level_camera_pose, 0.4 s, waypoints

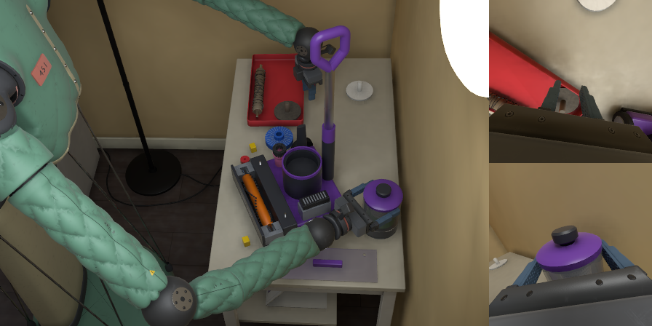R 244 1528 1063, 87 -1 50, 50 1 -87, 100. L 72 1581 1526, 0 100 0, 34 0 -94, 36. Base. Camera 1652, -7 78 62, 100 8 0
R561882516587499550550501413100 L518895631500600500534500406036 B500500500

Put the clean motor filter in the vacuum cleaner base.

R561883516587500550550501413090 L543893639
